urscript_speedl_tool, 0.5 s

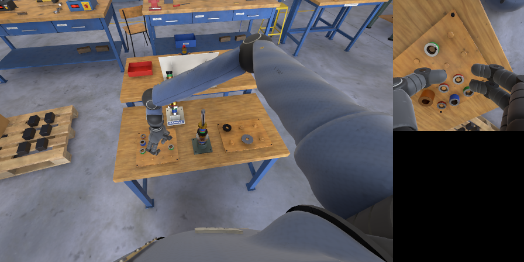R -215 833 522, -9 100 1, -49 -4 -87, 38, tips 0 -31 158, 15 30 160, -15 30 160. Base. Head -11 52. Camera 928, 0 79 61, 100 0 0

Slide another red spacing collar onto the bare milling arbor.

speedl(in_tool([-0.133, 0.013, 0.087, 0.05, 0.14, -0.12]), a=5)
rq_move(186)
set_thumb([0.000, 0.000, 0.000])
set_index([0.000, 0.000, 0.000])
set_middle([0.000, 0.000, 0.000])
set_base([0.000, 0.000, 0.000])
set_head([0.00, 0.00])
